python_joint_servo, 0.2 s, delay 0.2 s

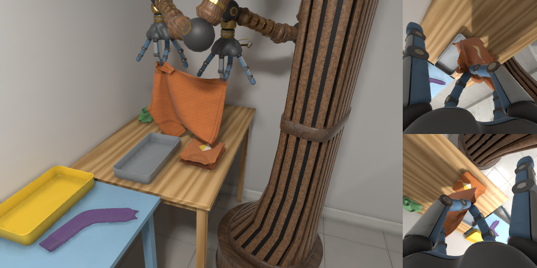R joints -25 -2 -39 112 -2 -110 -42, 267 152 1190, 1 0 -100, -26 97 0, 0, tips 0 -10 174, 129 0 171, 0 8 173, -125 0 173. L joints 72 29 -90 111 30 -109 139, 552 259 1233, -1 0 -100, 34 -94 0, 1, tips 0 11 176, 129 0 171, -1 -9 174, -116 0 177. Torso joints 834. Base. Camera -452 1206 1580, 55 -69 -47, -77 -63 2
right.servo_j([-0.441, -0.034, -0.676, 1.963, -0.027, -1.928, -0.725])
right.gripper.move(0.000)
right.move_thumb(0.000, -0.010, 0.174)
right.move_index(0.129, 0.000, 0.171)
right.move_middle(0.000, 0.008, 0.173)
right.move_ring(-0.125, 0.000, 0.173)
left.servo_j([1.249, 0.498, -1.565, 1.939, 0.528, -1.901, 2.418])
left.gripper.move(0.001)
left.move_thumb(0.000, 0.011, 0.176)
left.move_index(0.129, 0.000, 0.171)
left.move_middle(-0.001, -0.009, 0.174)
left.move_ring(-0.116, 0.000, 0.177)
torso.move(0.834)
base.move(0.000, 0.000, 0.000)

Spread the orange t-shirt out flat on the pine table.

right.servo_j([-0.401, -0.108, -0.616, 2.011, -0.071, -1.913, -0.841])
right.move_thumb(0.000, 0.005, 0.163)
right.move_index(0.130, 0.000, 0.170)
right.move_middle(0.000, -0.016, 0.155)
left.servo_j([1.140, 0.497, -1.532, 1.902, 0.524, -1.878, 2.478])
left.gripper.move(0.000)
left.move_thumb(0.000, 0.005, 0.172)
left.move_middle(0.000, -0.002, 0.169)
left.move_ring(-0.117, 0.000, 0.177)
